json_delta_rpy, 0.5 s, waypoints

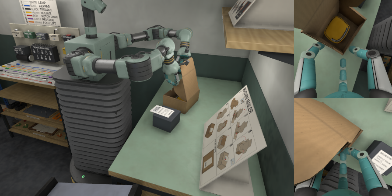R 513 11 181, 26 28 -93, -29 -89 -35, 2, tips 0 -12 147, 6 6 146, -6 4 147. L 540 199 188, 0 -45 -89, -74 -60 31, 59, tips 0 27 147, 47 -37 151, -23 -13 146. Base. Camera 571 -1003 645, -19 85 -49, 98 22 1

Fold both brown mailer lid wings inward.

{"right": {"position": {"x": -20.2, "y": 7.7, "z": -24.0}, "rotation": {"roll": -5.5, "pitch": -13.0, "yaw": 0.6}, "grip": 0.00, "thumb": {"thumb_x": 0.0, "thumb_y": 8.7, "thumb_z": -4.2}, "index": {"index_x": -6.2, "index_y": -6.4, "index_z": -4.2}, "middle": {"middle_x": 8.4, "middle_y": -5.8, "middle_z": -5.4}}, "left": {"position": {"x": -24.1, "y": 6.9, "z": -20.0}, "rotation": {"roll": 0.0, "pitch": 0.1, "yaw": -0.1}, "grip": 0.41, "thumb": {"thumb_x": 0.0, "thumb_y": 0.5, "thumb_z": -0.5}, "index": {"index_x": 0.0, "index_y": 1.7, "index_z": 0.1}, "middle": {"middle_x": -0.3, "middle_y": -0.1, "middle_z": 0.1}}, "base": {"forward": 0.3, "left": -0.2, "turn_left": 0.0}}
